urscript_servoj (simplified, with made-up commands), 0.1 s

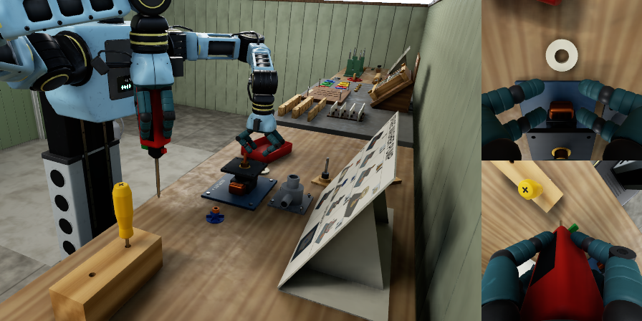R joints 130 70 -107 120 -67 100 95, 378 -269 1122, -1 3 -100, -71 71 2, 17, tips 19 -16 129, 19 17 130, -19 18 130, -19 -17 130. L joints 92 53 -104 117 -95 79 64, 414 185 919, 0 1 -100, 100 0 0, 32, tips 19 24 109, 19 -24 109, -19 -24 109, -19 24 109. Torso joints 716. Base. Camera 758 -763 1326, -36 85 -39, 91 41 5
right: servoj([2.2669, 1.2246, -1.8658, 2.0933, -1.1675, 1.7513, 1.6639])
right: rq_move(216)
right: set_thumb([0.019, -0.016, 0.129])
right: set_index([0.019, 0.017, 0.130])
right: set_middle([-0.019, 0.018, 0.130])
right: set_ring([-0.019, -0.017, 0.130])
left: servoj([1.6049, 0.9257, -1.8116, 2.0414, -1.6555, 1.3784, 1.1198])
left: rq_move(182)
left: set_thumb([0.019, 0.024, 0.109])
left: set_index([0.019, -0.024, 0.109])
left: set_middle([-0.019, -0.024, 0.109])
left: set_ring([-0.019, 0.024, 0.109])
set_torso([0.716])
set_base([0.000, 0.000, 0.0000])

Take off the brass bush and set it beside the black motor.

right: servoj([2.2719, 1.2221, -1.8617, 2.0881, -1.1610, 1.7580, 1.6634])
right: rq_move(251)
right: set_thumb([0.018, 0.013, 0.112])
right: set_index([0.021, -0.025, 0.099])
right: set_middle([-0.019, -0.025, 0.099])
right: set_ring([-0.019, 0.025, 0.098])
left: servoj([1.6629, 0.7559, -1.7802, 2.0036, -1.5712, 1.4184, 1.2376])
left: rq_move(183)
left: set_thumb([0.019, 0.023, 0.109])
set_torso([0.713])
set_base([0.000, 0.000, 0.0006])
